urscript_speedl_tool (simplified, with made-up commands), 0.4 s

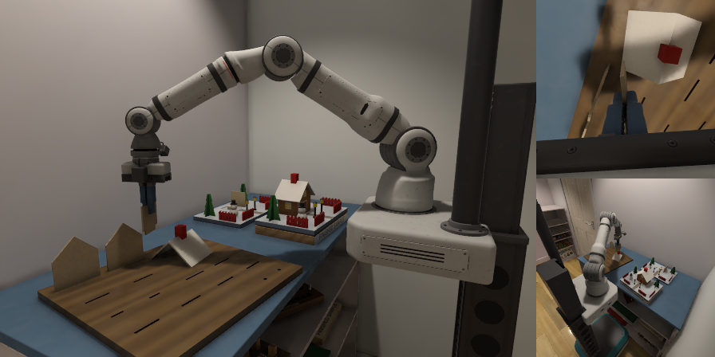R -308 226 840, 0 100 -1, 99 0 -14, 3. Base. Camera 387, 0 17 98, 100 0 0

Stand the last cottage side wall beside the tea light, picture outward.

speedl(in_tool([0.268, 0.041, -0.044, 0.00, 0.00, -0.64]), a=5)
rq_move(255)
set_base([0.000, 0.000, 0.000])
